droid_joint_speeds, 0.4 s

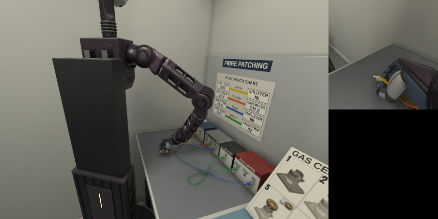R joints -5 62 -65 88 147 -23 -95, 156 -215 15, -34 33 -88, 69 72 0, 1, tips 15 27 90, 16 46 92, 6 37 54, -8 34 49, -18 34 44. Torso joints 909. Base. Camera -603 -404 576, 92 21 -34, 23 -97 1

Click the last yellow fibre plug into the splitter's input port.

[0.39, 0.19, -0.20, 0.14, -0.61, -0.39, 0.44, 1.00, 0.000, 0.002, 0.001, 0.002, 0.001, 0.001, 0.000, 0.000, 0.000, 0.000, 0.002, -0.002, 0.000, 0.000, 0.000, -0.001, 0.000, 0.000, 0.000]
